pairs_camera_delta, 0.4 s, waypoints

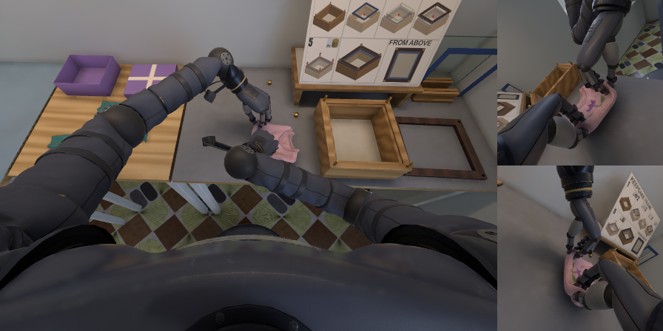R 30 -46 638, 6 29 95, 46 -86 23, 3, tips 14 41 125, 22 59 127, 4 60 126, -13 51 122, -27 53 109. L 31 -146 682, 12 46 88, -88 -36 31, 4, tips 16 -38 124, 21 -57 127, 4 -57 126, -13 -49 122, -27 -50 109. Base. Head 0 66. Camera 1409, 0 -41 -91

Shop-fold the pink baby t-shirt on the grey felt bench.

R: position x=+0 y=-41 z=-93 rotation rx=-0.1 ry=+0.1 rz=+0.0 grip=-3 thumb thumb_x=+2 thumb_y=+17 thumb_z=-6 index index_x=-1 index_y=-12 index_z=-4 middle middle_x=+0 middle_y=-6 middle_z=-2 ring ring_x=+0 ring_y=+0 ring_z=+0 little little_x=+0 little_y=+0 little_z=+0 | L: position x=+0 y=-42 z=-94 grip=-4 thumb thumb_x=+1 thumb_y=-15 thumb_z=-5 index index_x=-1 index_y=+11 index_z=-4 middle middle_x=+0 middle_y=+5 middle_z=-2 ring ring_x=+0 ring_y=+0 ring_z=+0 little little_x=+0 little_y=-1 little_z=+0 | base forward=+0 left=+0 turn_left=+0.0 | head pan=+0.1 tilt=+0.0
